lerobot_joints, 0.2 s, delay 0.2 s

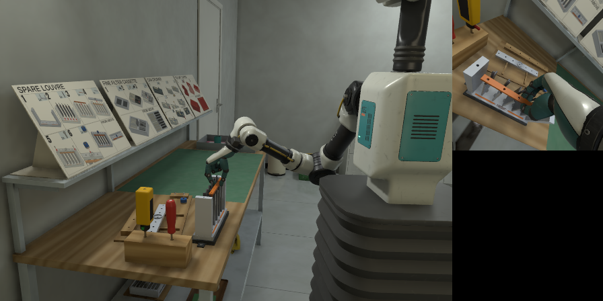R joints 6 35 119 26 -88 26, 443 -362 170, -5 3 -100, 98 -18 -6, 9, tips 15 34 124, 24 57 125, 6 58 125, -9 41 58, -20 38 55. Torso joints 446. Base. Camera 401 840 580, 1 -97 -23, -100 -2 2
{"j1.pos": 5.9, "j2.pos": 34.8, "j3.pos": 118.9, "j4.pos": 25.6, "j5.pos": -88.4, "j6.pos": 25.7, "grip.pos": 9, "thumb_x.pos": 15.2, "thumb_y.pos": 34.0, "thumb_z.pos": 123.9, "index_x.pos": 23.9, "index_y.pos": 57.5, "index_z.pos": 125.3, "middle_x.pos": 6.2, "middle_y.pos": 57.9, "middle_z.pos": 124.8, "ring_x.pos": -9.5, "ring_y.pos": 40.6, "ring_z.pos": 58.3, "little_x.pos": -20.3, "little_y.pos": 38.4, "little_z.pos": 55.3, "t1.pos": 445.8, "forward.pos": 0.0, "left.pos": 0.0, "turn_left.pos": 0.0}

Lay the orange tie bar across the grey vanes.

{"j1.pos": 5.6, "j2.pos": 34.3, "j3.pos": 118.5, "j4.pos": 25.1, "j5.pos": -87.8, "j6.pos": 25.3, "grip.pos": 0, "thumb_x.pos": 16.2, "thumb_y.pos": 44.5, "thumb_z.pos": 120.7, "index_x.pos": 22.9, "index_y.pos": 52.1, "index_z.pos": 123.5, "middle_x.pos": 5.8, "middle_y.pos": 53.7, "middle_z.pos": 123.0, "ring_x.pos": -9.6, "ring_y.pos": 40.8, "ring_z.pos": 57.8, "little_x.pos": -19.7, "little_y.pos": 38.3, "little_z.pos": 55.6, "t1.pos": 445.8, "forward.pos": 0.1, "left.pos": 0.1, "turn_left.pos": 0.0}
